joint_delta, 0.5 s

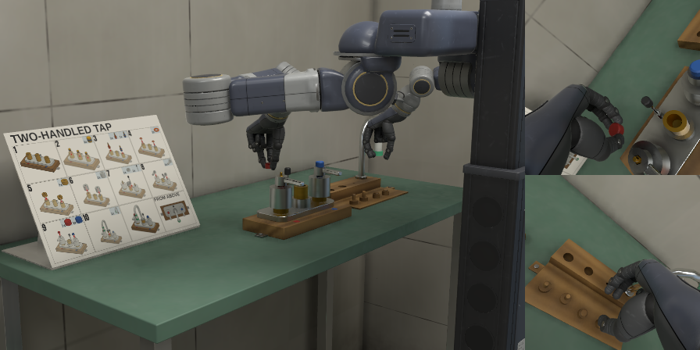R joints 98 93 -100 125 65 -47 36, 388 -336 133, 0 0 -100, 100 1 0, 32, tips 15 24 124, 24 70 125, 7 70 125, -10 41 66, -22 39 60. L joints 42 86 -89 119 55 -71 58, 441 71 158, 1 0 -100, -92 39 -1, 12, tips 15 -33 124, 25 -59 125, 6 -61 125, -10 -41 57, -22 -41 51. Torso joints 573. Base. Camera -678 1372 487, 65 -74 -20, -75 -66 0

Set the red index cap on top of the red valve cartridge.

R499500499499499500501501t500499500m500500500r500500500l500500500 L546506503591506480530488t502479493i498509497m500510496r500499499l500499499 B500500500
